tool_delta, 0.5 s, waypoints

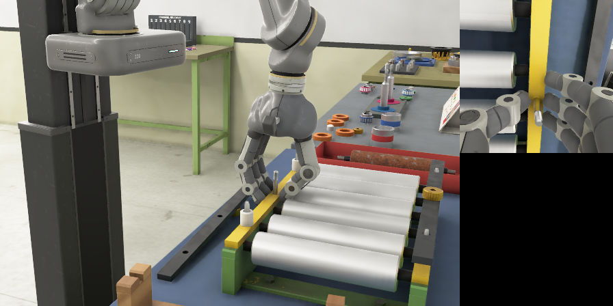R 83 341 912, -6 100 1, -92 -6 38, 14, tips 0 -19 175, 30 17 178, 0 18 177, -30 18 177. Base. Camera 1248, 0 29 96, 100 -1 0

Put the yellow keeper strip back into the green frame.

R500500501499500500505t500496500i500504500m500503500r500503500 B500500500
